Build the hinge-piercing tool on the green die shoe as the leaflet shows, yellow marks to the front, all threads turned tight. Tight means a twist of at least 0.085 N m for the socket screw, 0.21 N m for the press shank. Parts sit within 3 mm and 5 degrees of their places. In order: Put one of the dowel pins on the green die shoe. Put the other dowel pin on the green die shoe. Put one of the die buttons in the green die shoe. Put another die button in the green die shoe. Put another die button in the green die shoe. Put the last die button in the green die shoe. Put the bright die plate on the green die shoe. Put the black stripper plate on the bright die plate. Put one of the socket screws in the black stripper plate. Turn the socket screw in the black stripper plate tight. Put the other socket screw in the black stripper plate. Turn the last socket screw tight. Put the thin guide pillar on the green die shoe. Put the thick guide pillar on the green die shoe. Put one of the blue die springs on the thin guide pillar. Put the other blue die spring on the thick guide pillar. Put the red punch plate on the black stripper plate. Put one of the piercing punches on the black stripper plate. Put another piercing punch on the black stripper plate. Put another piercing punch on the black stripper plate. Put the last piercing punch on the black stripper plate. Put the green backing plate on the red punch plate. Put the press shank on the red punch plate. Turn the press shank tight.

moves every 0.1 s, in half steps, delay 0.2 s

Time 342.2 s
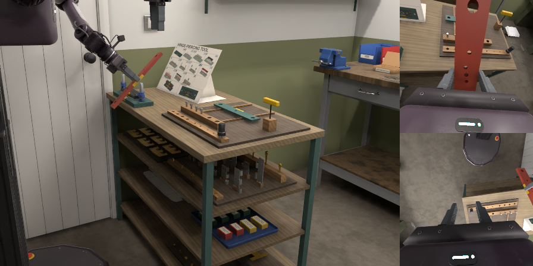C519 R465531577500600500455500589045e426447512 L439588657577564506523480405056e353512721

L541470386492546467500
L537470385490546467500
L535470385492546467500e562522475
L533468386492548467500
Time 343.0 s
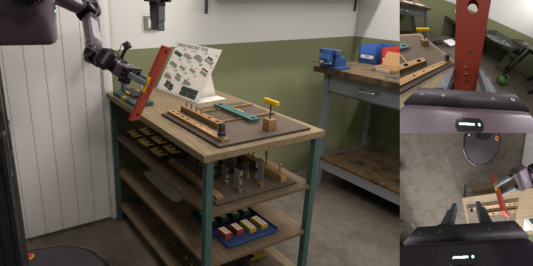C519 R465532576500600500455500589045e426447512 L456582612580528447451479415056e380524710

L527464393491546469500
L524466400491544469500
L519470412492538473500
L516472427493530477500e547510444
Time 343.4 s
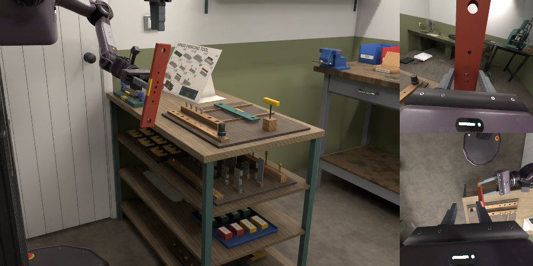C519 R465532576500600500455500589045e426447512 L462579588561511421422490439056e394527698

L510472446492522483500e534508453
L505474466493516487500e521508468
L500478482494510491500e512508481
Le504506491
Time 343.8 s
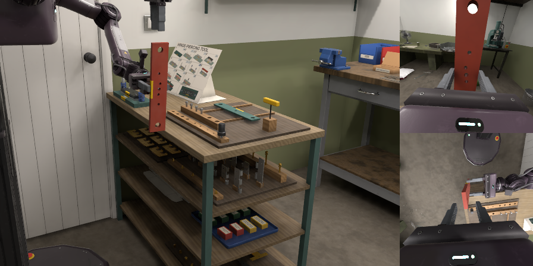C519 R465532576500600500455499589045e426447512 L465577576546503411411499454056e402528689

hold
hold
L498490500495500497500
hold
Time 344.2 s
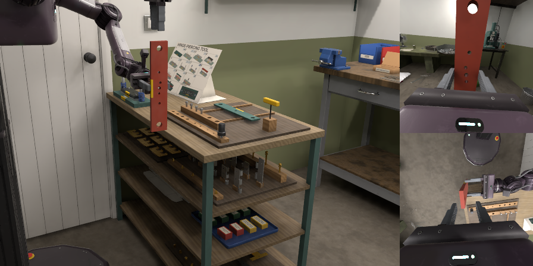C519 R465532576500600500455500589045e426447512 L465576575544502410410500456056e402528688

hold
hold
L494488501
R492496502 L492486502
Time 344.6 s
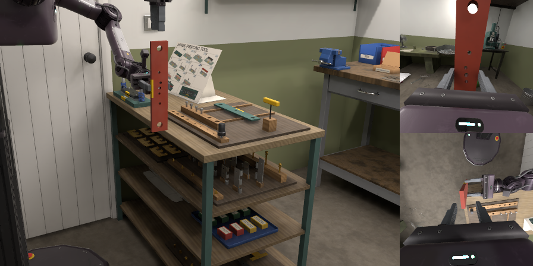C519 R465532576500600500455499589045e426447512 L466576575544501410410500456056e402528688

R490494502
hold
hold
hold
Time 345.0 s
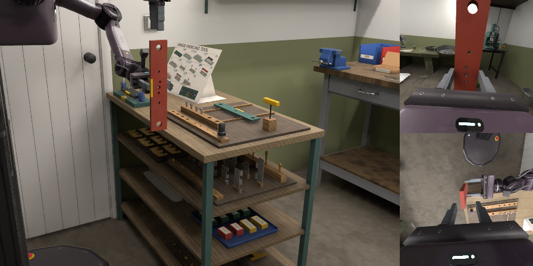C519 R465531576500600500455499589045e426446511 L465576575544501410410500456056e402528688

R495510503 L495490503491500496500
R495522503 L493490506486498493500
R494528501 L493492506488498494500
R496530501e523522503
R494534501e529530500
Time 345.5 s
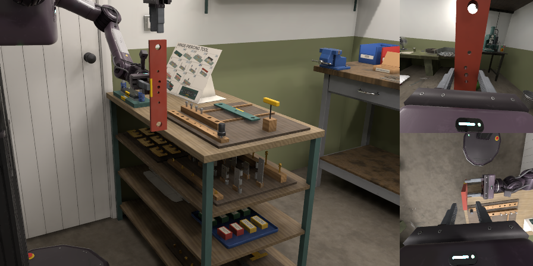C519 R465535576500600500455499589045e427448512 L465576576545496411411500455056e401532688

R496538501e527528502
R496538501 L498490500
R494536501
R494528501
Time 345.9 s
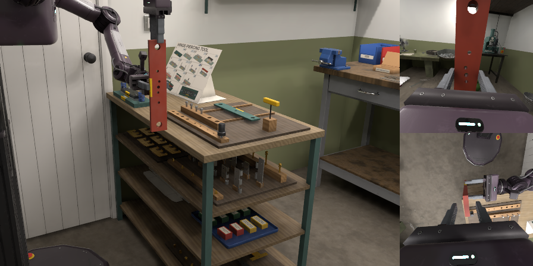C519 R465543576500600500455499589045e432453511 L465576576545495411411500455056e401531688

R495520503
R495510503
R494502501
hold
